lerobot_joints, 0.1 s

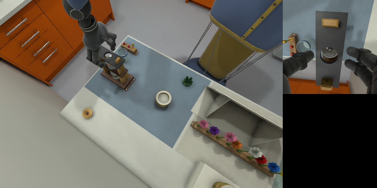R joints 123 40 -127 100 -75 24 130, 773 -318 237, -7 -1 -100, 97 25 -7, 68, tips 0 -46 174, 15 44 175, -15 44 175. Torso joints 629. Base. Camera 885 102 782, -18 -27 -94, -76 65 -4
{"j1.pos": 123.2, "j2.pos": 39.8, "j3.pos": -126.8, "j4.pos": 99.9, "j5.pos": -74.7, "j6.pos": 24.4, "j7.pos": 129.9, "grip.pos": 44, "thumb_x.pos": 0.0, "thumb_y.pos": -45.8, "thumb_z.pos": 173.5, "index_x.pos": 15.2, "index_y.pos": 44.4, "index_z.pos": 175.1, "middle_x.pos": -15.2, "middle_y.pos": 44.4, "middle_z.pos": 175.2, "t1.pos": 629.1, "forward.pos": 0.0, "left.pos": 0.0, "turn_left.pos": 0.0}

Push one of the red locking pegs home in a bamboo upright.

{"j1.pos": 123.7, "j2.pos": 39.8, "j3.pos": -126.7, "j4.pos": 100.0, "j5.pos": -75.3, "j6.pos": 24.7, "j7.pos": 129.7, "grip.pos": 45, "thumb_x.pos": 0.0, "thumb_y.pos": -46.7, "thumb_z.pos": 173.6, "index_x.pos": 15.2, "index_y.pos": 44.2, "index_z.pos": 175.2, "middle_x.pos": -15.2, "middle_y.pos": 44.3, "middle_z.pos": 175.3, "t1.pos": 629.2, "forward.pos": 0.0, "left.pos": -0.1, "turn_left.pos": 0.0}
